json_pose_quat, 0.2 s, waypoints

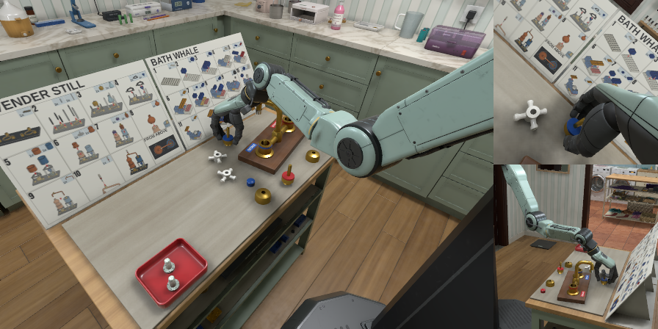R 333 -625 38, 0 0 -100, 70 -71 0, 39, tips 20 26 149, 30 84 150, 8 84 150, -13 48 80. Base. Camera 466 115 561, -20 -73 -65, -97 23 4
{"arm": {"position": [0.333, -0.625, 0.038], "rotation": [0.001, -0.925, -0.380, 0.000], "gripper": 0.039, "thumb": [0.020, 0.026, 0.149], "index": [0.030, 0.084, 0.150], "middle": [0.008, 0.084, 0.150], "ring": [-0.013, 0.048, 0.080]}, "base": [0.000, 0.000, 0.000]}

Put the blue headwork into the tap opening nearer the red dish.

{"arm": {"position": [0.332, -0.625, 0.035], "gripper": 0.030, "thumb": [0.019, 0.031, 0.149], "index": [0.030, 0.079, 0.150], "middle": [0.008, 0.079, 0.150], "ring": [-0.013, 0.048, 0.079]}}
